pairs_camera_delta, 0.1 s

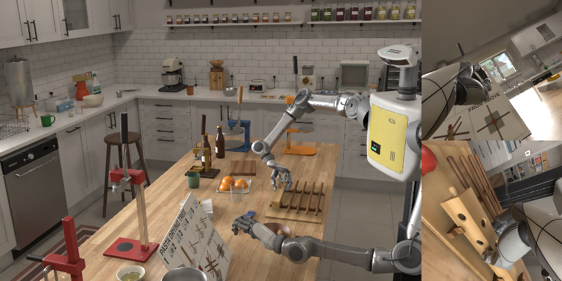R 347 241 2122, -7 98 -20, 95 0 -30, 30, tips 15 27 134, 26 72 135, 7 73 136, -11 45 62. L 116 357 1582, -63 42 65, 55 83 0, 0, tips 27 -89 109, 25 -99 118, 5 -91 120, -14 -84 114. Base. Camera 942, -4 -95 -31

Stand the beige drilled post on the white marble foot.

R: position x=+0 y=-23 z=-7 rotation rx=-0.1 ry=+0.0 rz=+0.1 grip=-15 thumb thumb_x=+3 thumb_y=+37 thumb_z=-14 index index_x=-3 index_y=-19 index_z=-6 middle middle_x=-1 middle_y=-21 middle_z=-8 ring ring_x=+0 ring_y=+0 ring_z=-1 | L: position x=+0 y=+0 z=+0 thumb thumb_x=+0 thumb_y=-2 thumb_z=-2 index index_x=+0 index_y=+7 index_z=-1 middle middle_x=+0 middle_y=+0 middle_z=+0 ring ring_x=+0 ring_y=+0 ring_z=+0
